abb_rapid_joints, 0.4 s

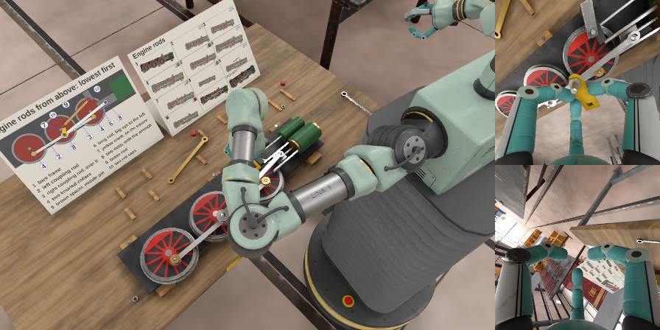R joints 61 88 -66 135 -136 44 104, 468 -312 211, 74 36 -57, -53 83 -16, 34, tips 0 -25 133, 22 13 133, -21 12 133. L joints 133 94 -123 129 -129 124 -90, 292 446 173, 1 0 -100, 12 -99 0, 18, tips 0 25 132, 9 -8 129, -10 -9 130. Torso joints 370. Base. Camera -203 748 1071, 46 -28 -84, -53 -85 0
T_ROB_R: MoveAbsJ [60.9,87.8,-66.0,135.4,-135.6,44.1,104.3], vmax, fine, tool0;
T_ROB_R: g_MoveTo 33.6;
T_ROB_R: Set_thumb [0.0,-25.0,132.5];
T_ROB_R: Set_index [21.5,12.5,132.9];
T_ROB_R: Set_middle [-21.2,12.3,132.9];
T_ROB_L: MoveAbsJ [133.3,94.3,-122.9,129.4,-129.2,123.6,-89.8], vmax, fine, tool0;
T_ROB_L: g_MoveTo 17.7;
T_ROB_L: Set_thumb [0.0,24.9,132.3];
T_ROB_L: Set_index [8.6,-8.3,129.3];
T_ROB_L: Set_middle [-10.3,-9.1,129.8];
Set_torso [369.7];
Set_base [0.0,0.0,0.0];

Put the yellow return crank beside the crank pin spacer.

T_ROB_R: MoveAbsJ [60.9,87.7,-66.0,135.4,-135.6,44.2,104.3], vmax, fine, tool0;
T_ROB_R: g_MoveTo 34.1;
T_ROB_R: Set_thumb [0.0,-24.4,132.7];
T_ROB_R: Set_index [21.4,12.5,132.9];
T_ROB_R: Set_middle [-21.0,12.8,133.0];
T_ROB_L: MoveAbsJ [123.9,105.3,-114.1,119.1,-138.6,126.3,-127.0], vmax, fine, tool0;
T_ROB_L: g_MoveTo 2.2;
T_ROB_L: Set_thumb [0.0,6.0,117.9];
T_ROB_L: Set_index [8.2,5.2,124.0];
T_ROB_L: Set_middle [-13.0,4.0,126.7];
Set_base [-0.1,0.0,0.0];
